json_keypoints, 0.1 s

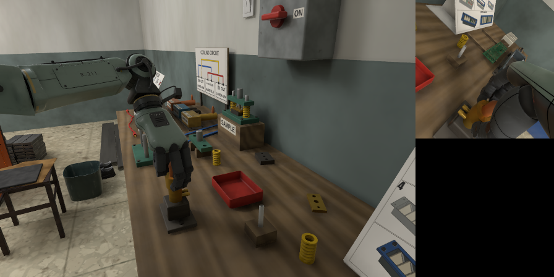R 500 262 108, -1 0 -100, 49 -87 0, 32, tips 20 30 148, 31 81 150, 8 82 149, -13 49 74. Camera 562 -252 396, 4 93 -35, 100 -5 -3
{"arm": {"points": [500.5, 262.5, 228.2, 486.7, 285.1, 108.3, 512.5, 239.7, 108.1], "thumb": [19.7, 30.2, 148.4], "index": [30.9, 81.4, 149.9], "middle": [7.6, 81.7, 149.4], "ring": [-13.1, 48.5, 74.1]}}

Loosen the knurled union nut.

{"arm": {"points": [500.2, 262.0, 228.1, 485.2, 274.2, 108.2, 514.4, 250.7, 108.0], "thumb": [22.0, 59.8, 139.4], "index": [28.9, 66.0, 145.9], "middle": [7.1, 68.7, 144.8], "ring": [-13.1, 48.5, 71.1]}}
